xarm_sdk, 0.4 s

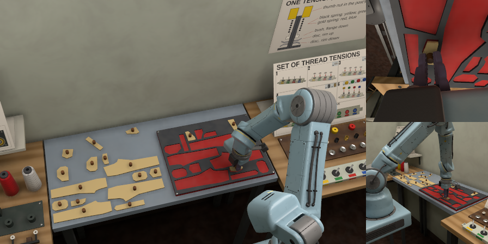R 478 -45 35, 0 0 -100, 97 26 0, 10. Base. Camera -252 468 1343, 59 -23 -78, -30 -95 5
arm.set_servo_cartesian([478.2, -45.3, 35.2, 180.0, 0.0, 104.8])
arm.set_gripper_position(119)
base.move(0.0, 0.0, 0.0)

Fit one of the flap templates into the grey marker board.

arm.set_servo_cartesian([478.3, -45.5, 27.4, 180.0, 0.0, 104.8])
arm.set_gripper_position(4)
